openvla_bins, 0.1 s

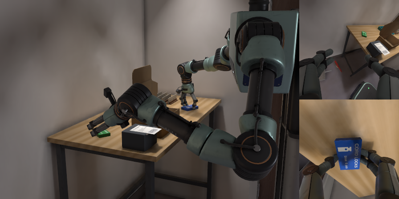R 239 40 2024, 15 93 34, -61 -18 77, 51, tips 0 -34 145, 12 34 146, -12 34 146. L -136 78 1071, -42 32 85, 79 -33 52, 78, tips 0 48 146, 12 -47 147, -12 -47 147. Base. Camera 537, -1 -97 -24

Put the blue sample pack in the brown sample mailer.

127 123 126 128 128 128 72 128 128 128 128 128 128 128 128 128 128 128 128 128 128 128 159 128 128 128 128 128 128 128 128 128 128 128 128
